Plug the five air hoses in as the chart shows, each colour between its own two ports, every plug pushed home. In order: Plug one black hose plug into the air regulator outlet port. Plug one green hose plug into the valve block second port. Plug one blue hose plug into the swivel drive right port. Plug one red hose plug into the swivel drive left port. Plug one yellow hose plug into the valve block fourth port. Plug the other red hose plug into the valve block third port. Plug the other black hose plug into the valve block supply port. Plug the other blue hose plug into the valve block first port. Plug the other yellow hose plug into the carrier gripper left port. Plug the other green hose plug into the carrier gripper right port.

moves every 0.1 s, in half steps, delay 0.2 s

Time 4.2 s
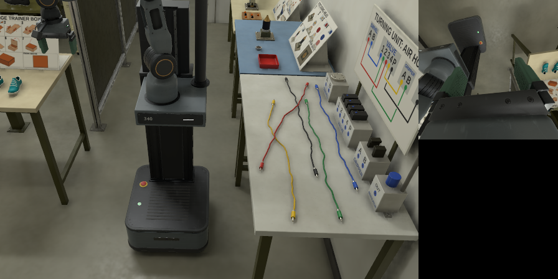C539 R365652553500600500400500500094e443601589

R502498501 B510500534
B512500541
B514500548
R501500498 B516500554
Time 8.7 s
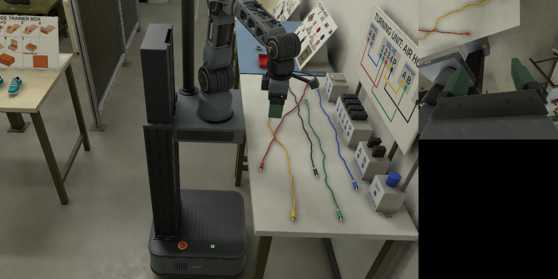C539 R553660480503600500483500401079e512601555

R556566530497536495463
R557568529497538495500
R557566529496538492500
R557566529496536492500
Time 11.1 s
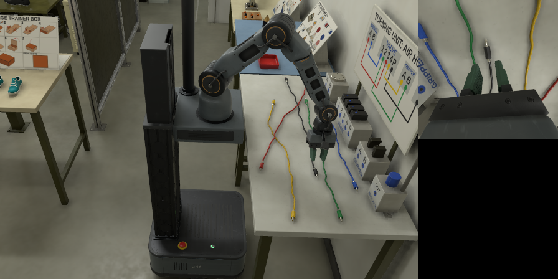C539 R608737510500597476400500499028e558622542

R500542484500502500500
R500546487
R501542493
R500532497
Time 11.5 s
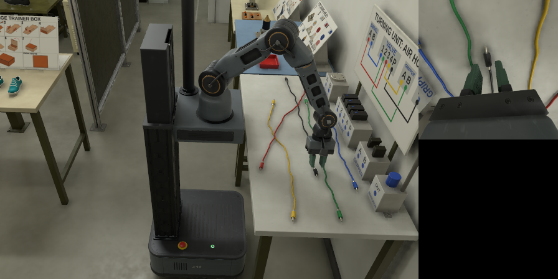C539 R608744507499597476400499500028e561625540

R498516499
R500504500
hold
R500500500500500500472
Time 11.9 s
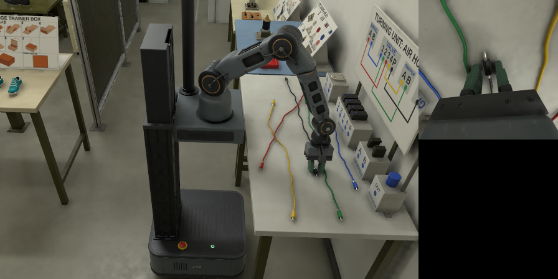C539 R608750507499597476400499500028e565630538

hold
hold
hold
hold
hold
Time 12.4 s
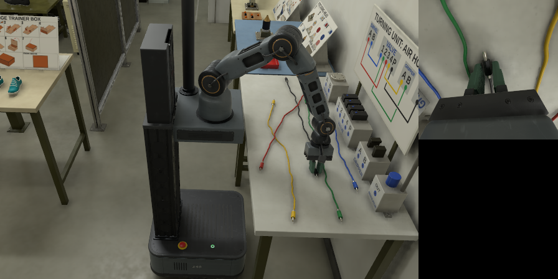C539 R608750507499597476400500500015e565630538

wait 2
R500478500
R501454498
R501428496500494500500
R503416490500486500500
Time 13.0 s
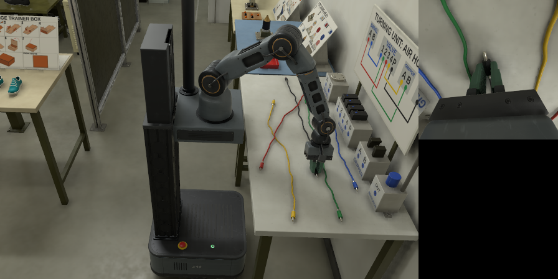C539 R608748507499597476400500500013e564629538

R509434479500478500500
R517462470500468500500
R519486467500462500500
R519496467500462500500
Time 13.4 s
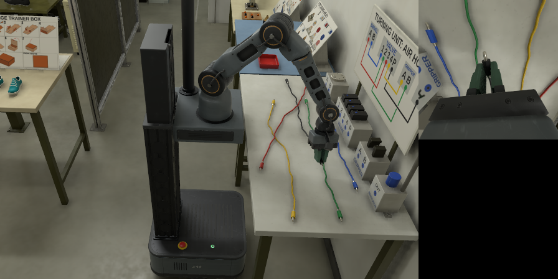C539 R609732504503597476401500490013e556620540

R518500468500462500500
R517502467500464500500
R517500467500462500500
R518500468500462500500
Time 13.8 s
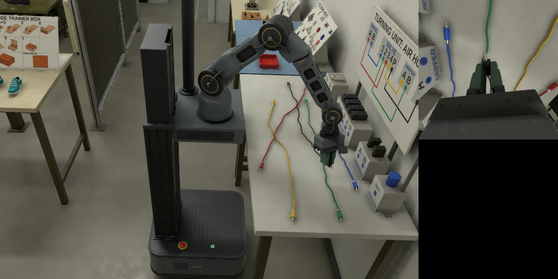C539 R613730497509597478408500462013e555622537

R518500468500462500500
R518500468500462500500
R518500468498462499500
R517498467498462499500
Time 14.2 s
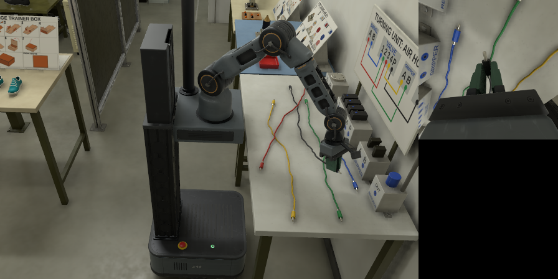C539 R617730490515597482422500437013e556624532

R517500467500462500500
R518500468500462500500
R517500470500462500500
R517498470500462500500
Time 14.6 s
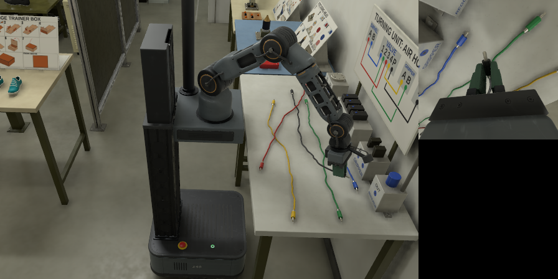C539 R621730482520597487444500417013e557628528

R517500467500462500500
R517500467500462500500
R515500469500462500500
R518504471500464500500
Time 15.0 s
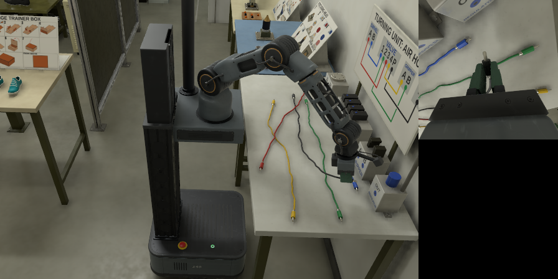C539 R625730476523597493470501405013e559633523

R533528478500474500500
R547550484498484499500
R549544494498492499500
R541522497
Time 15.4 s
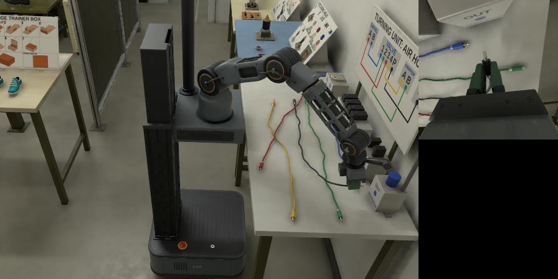C539 R631733469524597500495501400013e562643517

R523506501
R508502499500500500500
hold
hold
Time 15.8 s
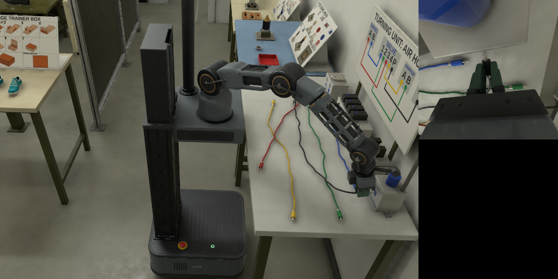C539 R639739469524597500498500400013e567653516

hold
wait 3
R507500501
R513500500
R513500500
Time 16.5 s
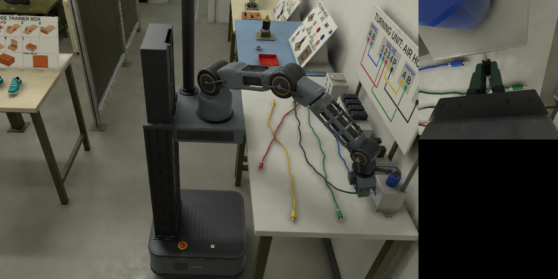C539 R639739469524597500498501400013e567654516

R513500500
R513500500
R513500500
R516500500
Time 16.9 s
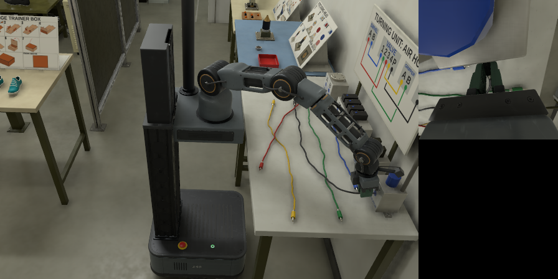C539 R642739469524597500498501400013e568657516

R518500500
R517500498
R520500498
R524500499
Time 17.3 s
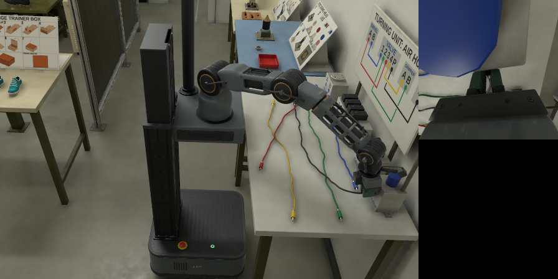C539 R644739469523597501499501400013e569660516

R527500499
hold
hold
R507500498
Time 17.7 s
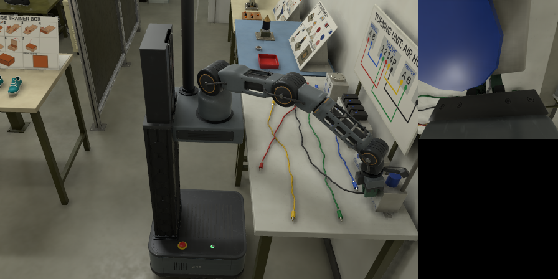C539 R645739469522597501499501400013e570663516

R498500499
R496500499
hold
hold
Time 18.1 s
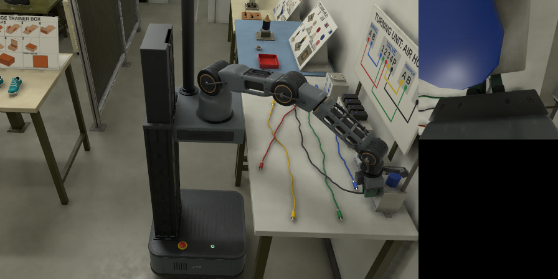C539 R645739469523597501499501400013e570661516

R497500500500498500515
hold
hold
hold
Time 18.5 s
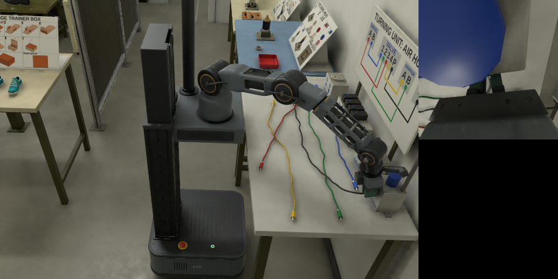C539 R645739469524597500499500400013e569660516

hold
R502500501
R500496503
R496480502
R492462504
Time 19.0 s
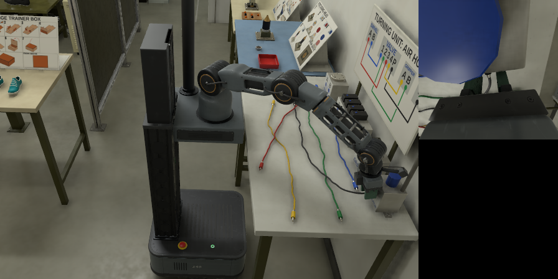C539 R645739468524597500499500400028e569660516

R487450523500494500500
R483448549500488500500
R485468578500480500500
R488490599500474500500
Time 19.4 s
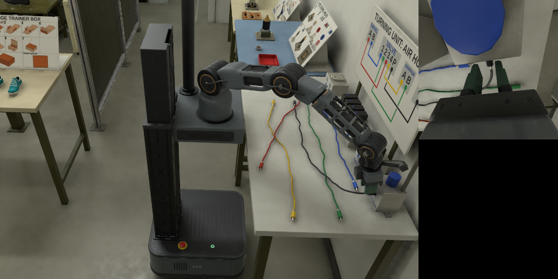C539 R643732471524597501501500400028e567652518

R492500605500472500500
R490500603503472500500
R489500605503470500500
R489500608500470500500
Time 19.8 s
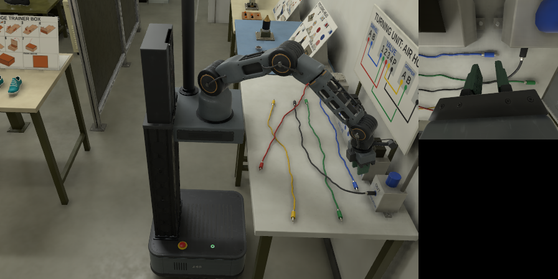C539 R640728491524597504519500402028e565637527

R490500606500472500500
R490500606502472501500
R489500605502472501500
R489500605501472498500
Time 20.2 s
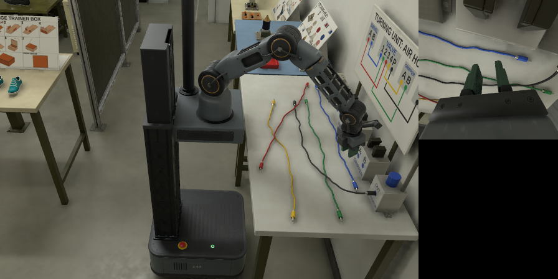C539 R637728514523597510540500408028e563629537

R489500605501472498500
R490500606502470501500
R489500605502470501500
R489500605501472498500
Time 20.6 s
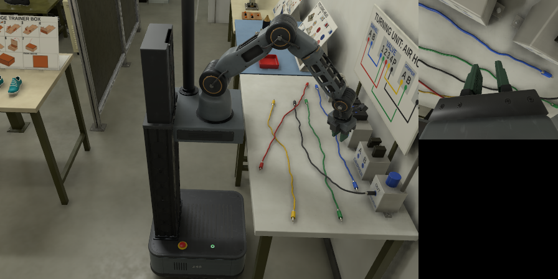C539 R634728538521597515559500419028e562623547

R490498603501472498500
R490498603503472500500
R488500606502472501500
R489500605500472500500
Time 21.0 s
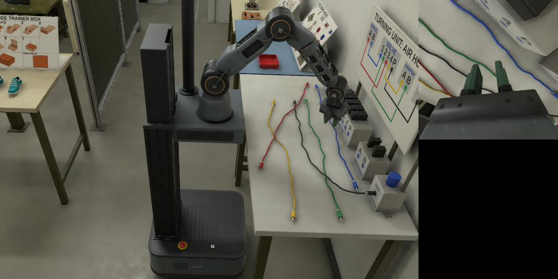C539 R632728561517597519575500434028e561621557

R490500603501470498500
R489500605503470500500
R489500605502472501500
R490498603502472501500
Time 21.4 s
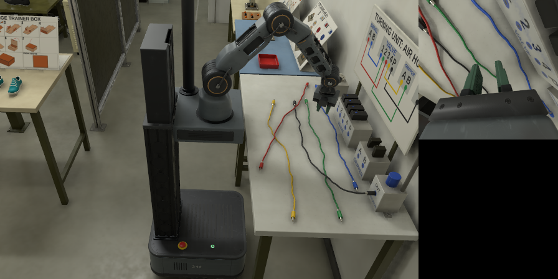C539 R629728585512596523588500453028e561621567

R489498605503472500500
R489502602501472498500
R490518590501470498500
R492534573502470501500
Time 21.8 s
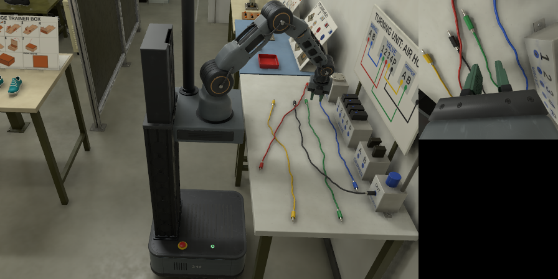C539 R626728608507596526596501473028e561623577

R496542543502478501500
R499538517501486498500
R500522503501492498500
hold
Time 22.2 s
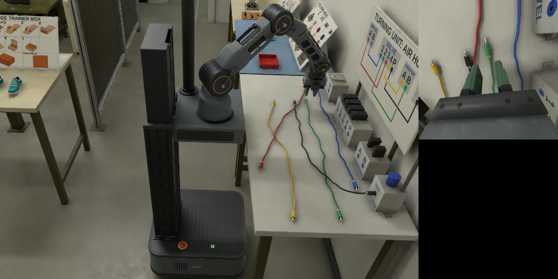C539 R624734624501596527600501494028e565629586

hold
hold
hold
R499512507
R501528514500502500500
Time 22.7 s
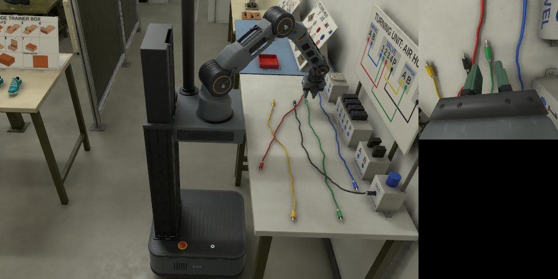C539 R624737625500596528600500497028e566631586

R502542517
R503546515500502500500
R502540510
R500530503
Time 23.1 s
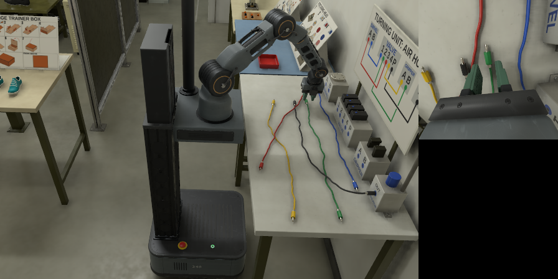C539 R624743627500596527600500497028e568635588

R500516500
hold
hold
R500500500500500500472
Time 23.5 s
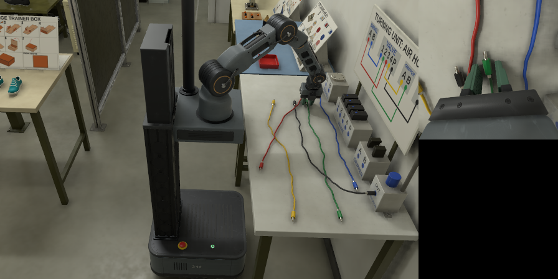C539 R624749628501596527600501496028e570640590

hold
hold
hold
hold
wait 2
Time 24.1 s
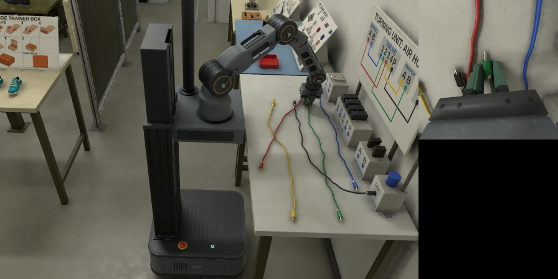C539 R624750628501596527600500496017e570640590

hold
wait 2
R500478500
R498454499
R499428494500506500500
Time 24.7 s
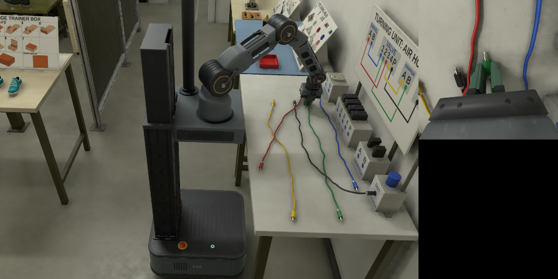C539 R624749628501596527600501496013e570640590

R503416490500512500500
R505432478499522502500
R506462471499532502500
R505486468500538500500
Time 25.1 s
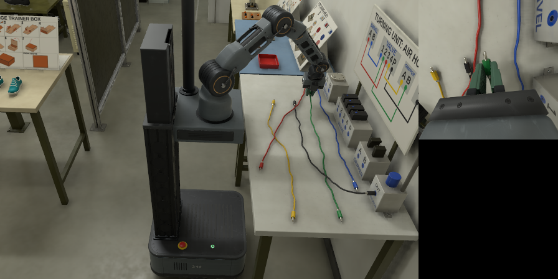C539 R625733627503596527599500489013e565631587

R505496465500538500500
R505498465500536500500
R507500467500536500500
R505502465500538500500
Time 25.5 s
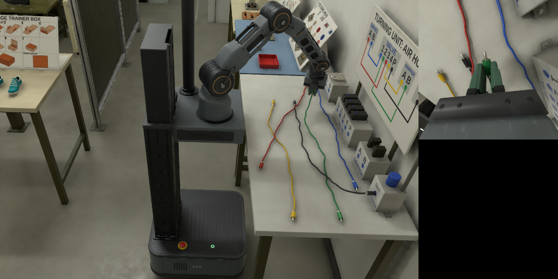C539 R626730619510596525592501462013e562626583

R505500465500538500500
R504500467500536500500
R505500465498536499500
R505500465498538499500
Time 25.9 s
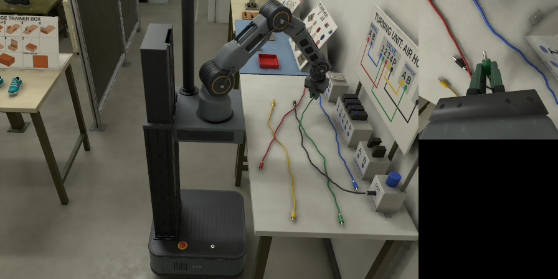C539 R627730612517596522578501437013e561623581

R504500467500536500500
R505500465500536500500
R505500465499538502500
R504500464499538502500
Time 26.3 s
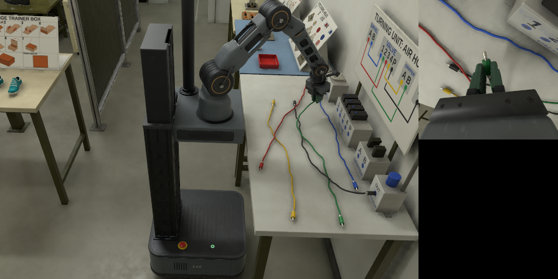C539 R629730604522596516557500418013e560622578

R504500464500536500500
R505498465500536500500
R505498465500538500500
R502500466498538499500
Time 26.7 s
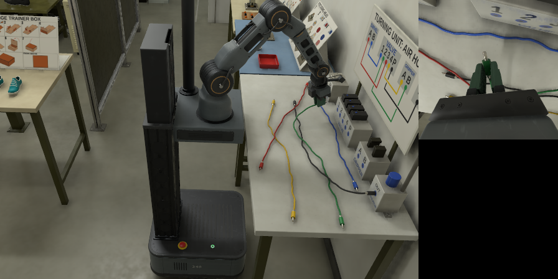C539 R630730596526596509531501405013e559621576

R505506465498536499500
R523528475500526500500
R541550485500516500500
R546542491500508500500
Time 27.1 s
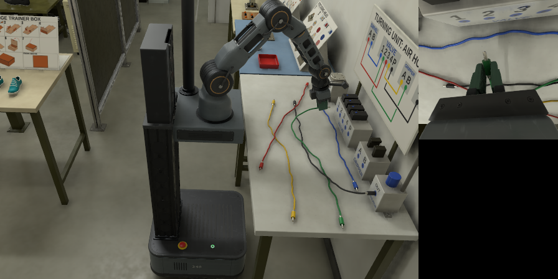C539 R631731589527596501504500400013e560621575

R539522496
R523506498
hold
hold
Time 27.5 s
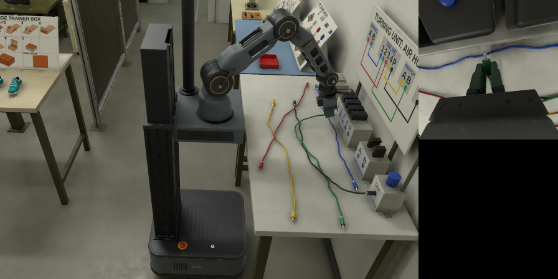C539 R640739587527596500499500400013e568629575

R500500500
R502500501
R507500501
R513498500500502500500
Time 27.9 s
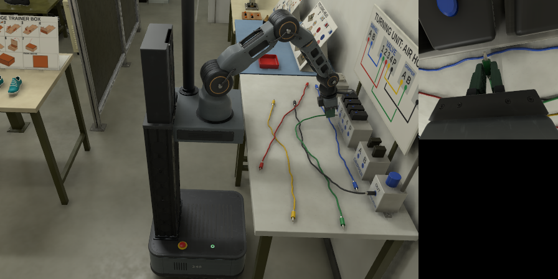C539 R641739587527596500499500400013e568630575

R514500499
R513500500
R513500500
R513500500
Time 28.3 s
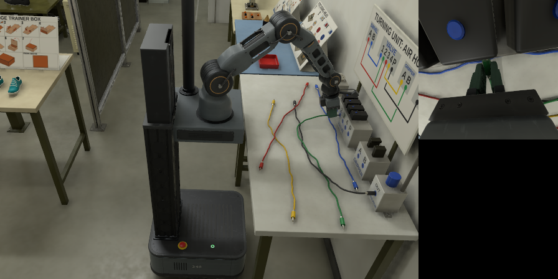C539 R643739587527596500498500400013e569631575

R516500500
R518500500
R516500500
R520500501
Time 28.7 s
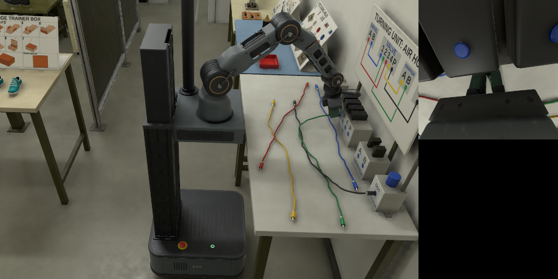C539 R645739587526596499498500400013e571633575

R523500501
R526498500
R521498499
hold
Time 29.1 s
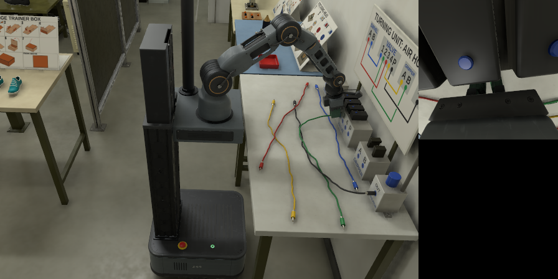C539 R647739587525597499498500400013e572634575

hold
R507498501
R499498502
R496498502
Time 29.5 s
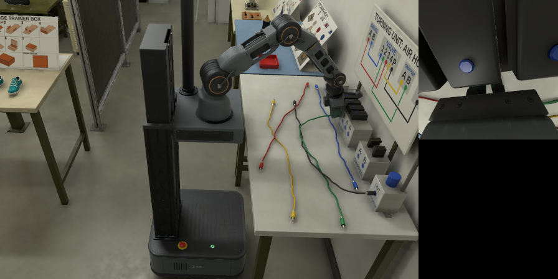C539 R647739587525597499498500400013e572634575

hold
hold
R500500500
hold
hold
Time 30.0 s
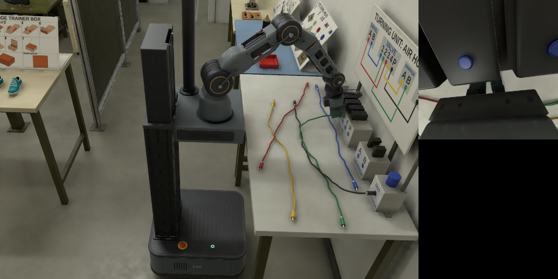C539 R647739587527596500498500400013e571633575

hold
R498500499500500500510
R497500500500500500507
hold
hold
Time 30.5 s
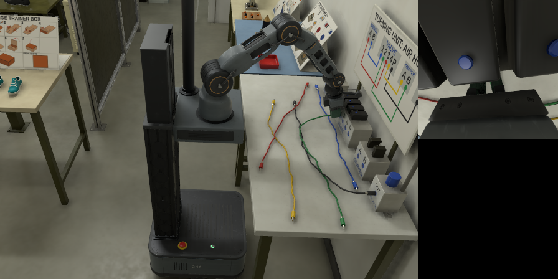C539 R647739587527596500498500400013e571633575

R500498500
hold
R498492499
R492476501
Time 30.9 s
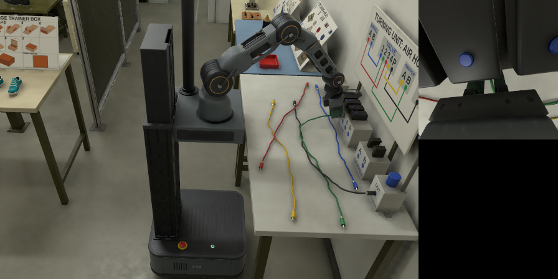C539 R646739587527596500498500400020e571633575

R489458507500496500500
R488446521497490500500
R488454534496482502500
R493476546493472502500
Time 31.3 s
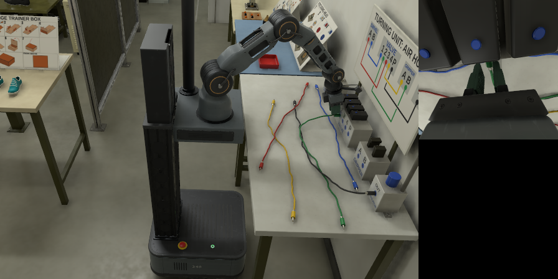C539 R645732588527596500500500400020e568630575

R498494556493466502500
R500500560492466501500
R499500558492466501500
R499500558493466499500
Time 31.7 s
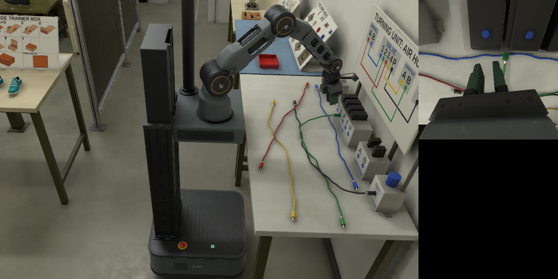C539 R643728599526597501522495403020e565627578

R499500558493466499500
R499500558493466499500
R500500557493466499500
R500500557493466496500
